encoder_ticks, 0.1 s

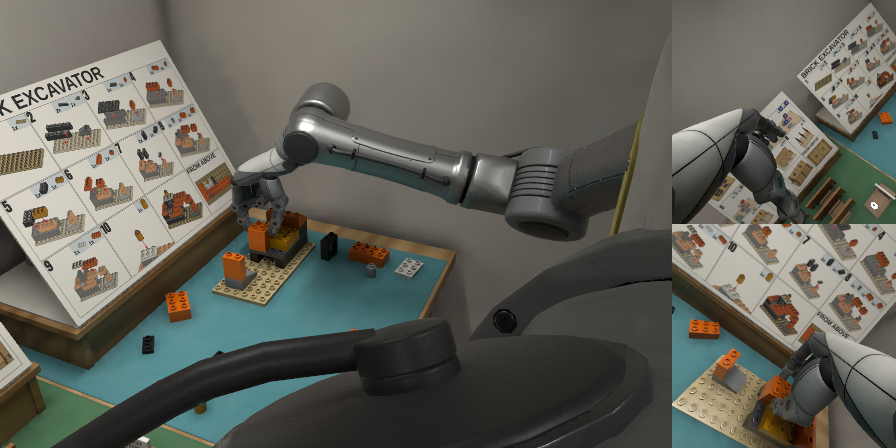R joints 35 36 -24 84 40 -65 11, 747 -318 71, 0 1 -100, 96 28 0, 15, tips 15 27 133, 19 69 135, 7 48 68, -11 47 60. L joints 58 49 -33 128 53 -110 67, 607 185 370, 0 0 -100, -100 0 0, 104, tips 9 10 133, 25 -112 135, 6 -113 135, -11 -113 131. Torso joints 732. Base. Camera 87 282 581, 55 -67 -50, -77 -63 0
2441,2463,1770,3006,2505,1308,2176,15,15,27,133,19,69,135,7,48,68,-11,47,60,2713,2602,1677,3507,2651,798,2814,104,9,10,133,25,-112,135,6,-113,135,-11,-113,131,732,0,0,2048

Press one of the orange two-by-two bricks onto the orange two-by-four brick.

2440,2464,1771,3010,2508,1306,2175,16,15,27,133,17,69,135,7,48,68,-11,47,60,2714,2602,1678,3509,2652,796,2815,104,9,10,133,25,-112,135,6,-113,135,-11,-113,131,731,0,0,2048
